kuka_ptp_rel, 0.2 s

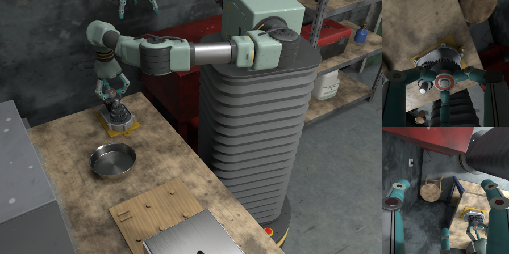R joints -21 128 27 116 -85 90 101, 388 -351 1187, 0 0 -100, 0 100 0, 142, tips 0 -82 147, 71 41 147, -71 41 147. L joints 93 1 -99 69 -115 99 -36, 547 -48 1009, 0 0 -100, 30 -95 0, 34, tips 0 24 132, 22 -13 132, -21 -13 132. Torso joints 445. Base. Camera 565 1104 1812, -20 -73 -65, -97 26 1

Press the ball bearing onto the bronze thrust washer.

R: PTP_REL {A1 0.16, A2 -0.06, A3 -0.01, A4 0.21, A5 -0.04, A6 0.02, A7 0.15}
L: PTP_REL {A1 -0.05, A2 0.10, A3 0.00, A4 0.21, A5 -0.08, A6 -0.09, A7 0.17}
L: GRIP(19.2)
L: SET_thumb({thumb_x 0.0, thumb_y 4.1, thumb_z 3.8})
L: SET_index({index_x 6.2, index_y -3.7, index_z 6.0})
L: SET_middle({middle_x -5.5, middle_y -3.2, middle_z 5.8})
